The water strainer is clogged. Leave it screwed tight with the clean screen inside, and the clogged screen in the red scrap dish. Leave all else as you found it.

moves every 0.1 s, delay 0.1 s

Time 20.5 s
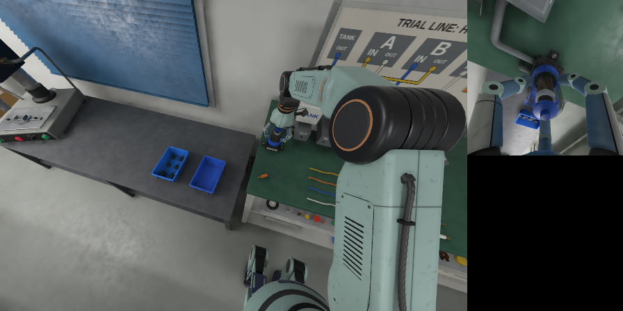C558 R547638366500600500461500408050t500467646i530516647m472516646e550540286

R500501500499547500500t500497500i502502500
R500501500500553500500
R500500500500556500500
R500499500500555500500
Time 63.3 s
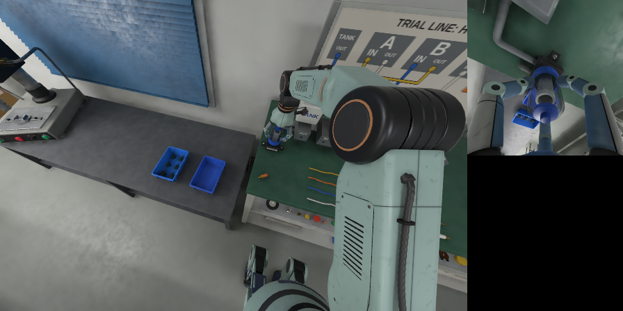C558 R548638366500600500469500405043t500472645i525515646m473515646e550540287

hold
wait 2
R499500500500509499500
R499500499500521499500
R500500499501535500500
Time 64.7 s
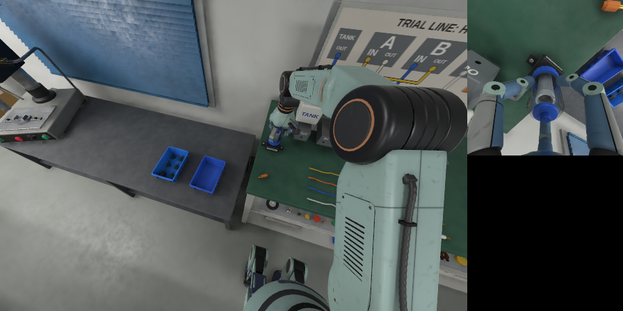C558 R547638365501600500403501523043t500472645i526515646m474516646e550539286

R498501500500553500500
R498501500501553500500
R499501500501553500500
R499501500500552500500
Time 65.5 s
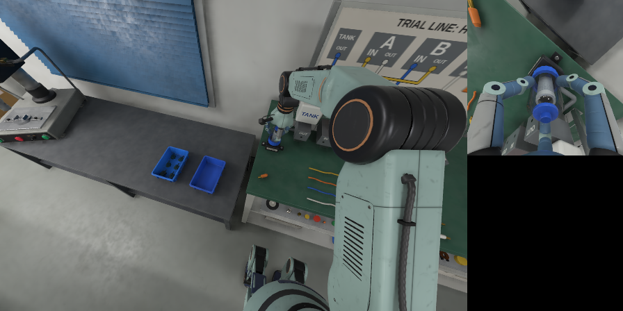C558 R547638365501600500536499593043t500472645i525515646m474516646e549539286

R499501501500553500500
R500501501501553500500
R500501501501553500500
R500501501501554500500
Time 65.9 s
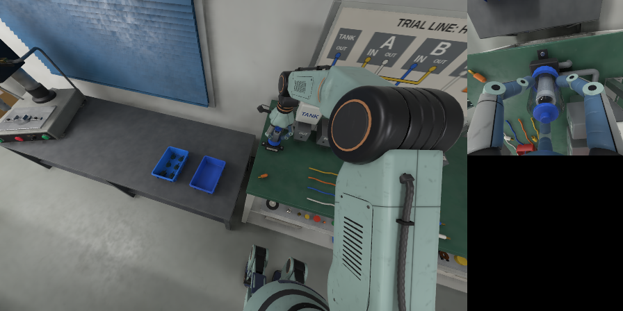C558 R547639366501600500588499548043t500472645i526515646m474516646e549540286

R500501501500552500500
R500501501500545500500
R500501500501535500500
R500501500501520500500
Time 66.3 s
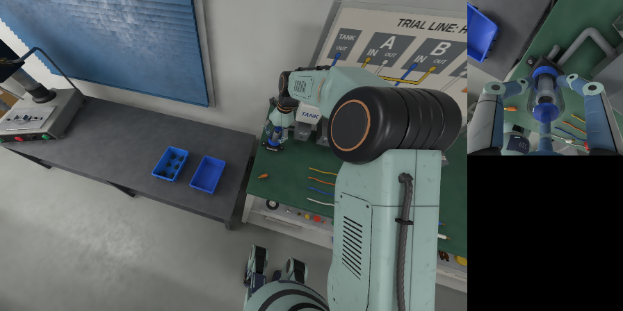C558 R547639366501600500595499468043t500472645i526515646m474516646e550540287

R500501500500507500500
hold
hold
R500501500500499500500t500519492i474487487m526486487
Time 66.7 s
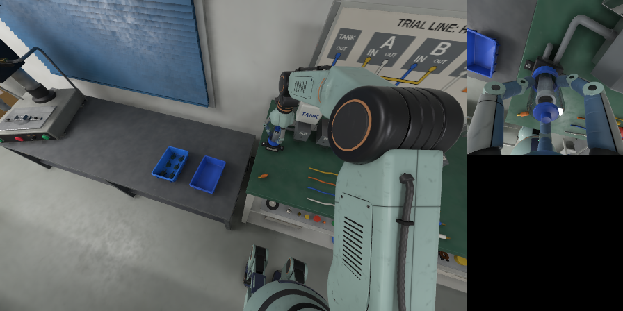C558 R547639366501600500590499457043t500472645i526515646m474516646e550540287

R500501500500498500500t500506498i491495497m509495497
R500500500500496500500t500499500i501500500m499500500
R501500499500492500500t500497500i502501500m498501500
R501500499500478500500t500495500i504502500m496502500
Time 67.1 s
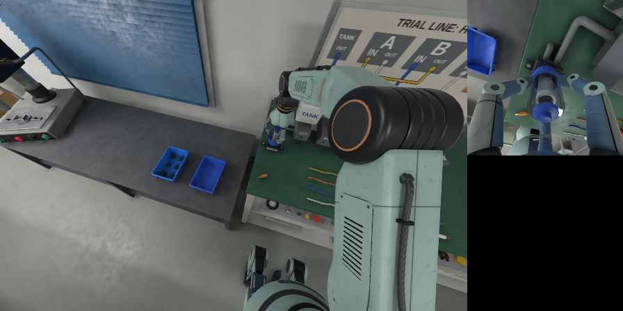C558 R547639366501600500592500461047t500470646i527516646m472516646e550540287

R501499499500464500500t500497500
R500499499500454500500t500498500m498502500
R500500500500448500500t500498500i502501500m499501500
R500500500500444499500
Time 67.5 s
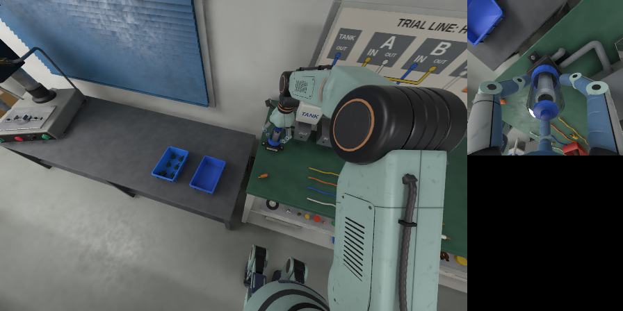C558 R547638365500600500599499517054t500466646i531518646m469518646e550539286

R500500500500444499500t500498500m499500500
R500500500499444500500t500498501
R500500500499444500500
R500500500499444500500
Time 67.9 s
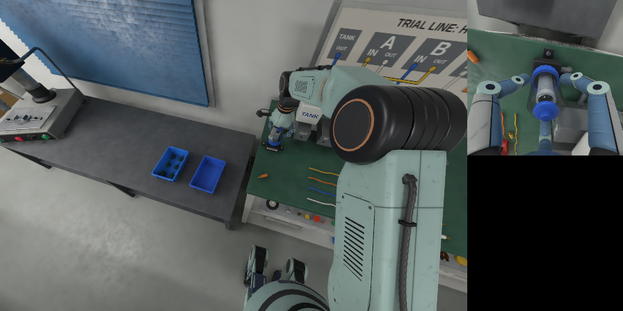C558 R547638365501600500544499590057t500463646i532518646m468518646e550539286

R500500500500444500500
R500500500500445500500
R500500500500444499500
R500500500500445499500
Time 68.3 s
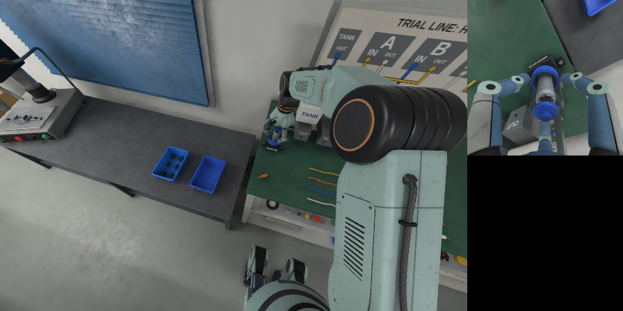C558 R547638365501600500471500596057t500463647i532518646m468518646e550539286

R500500500499444500500
R500500500499443500500
R500500500500444500500
R500500500500444500500
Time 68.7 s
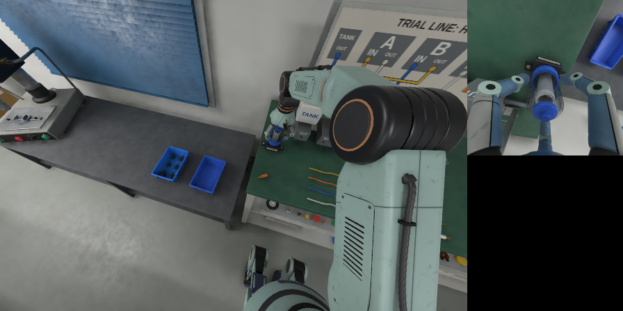C558 R547638365500600500409500542057t500463647i532518646m468518646e550539286

R500500500500444499500
R500500500500444499500
R500500500500445500500
R500500500499445500500
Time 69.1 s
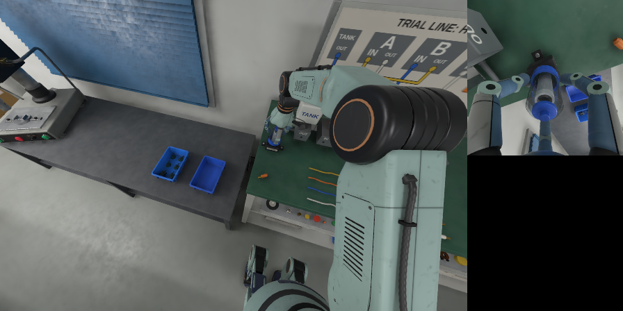C558 R547638365501600501409501460057t500463647i532518646m468518646e550539286

R500500500500446499500
R500500500500453500500
R500500500500464500500
R500500500500479500500
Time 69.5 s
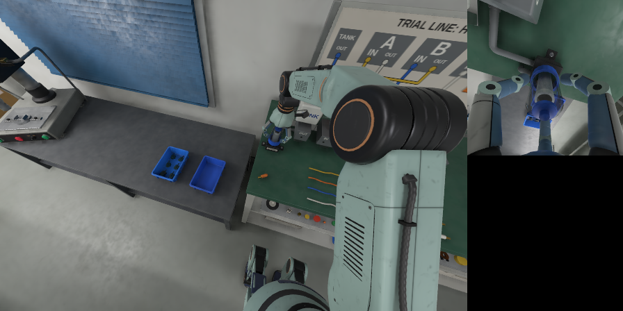C558 R547638365501600500466501406057t500463647i532518646m468518646e550539286

R500500500500493500500
hold
hold
Rt500505500i496498500m504498500
R500500500500501500500
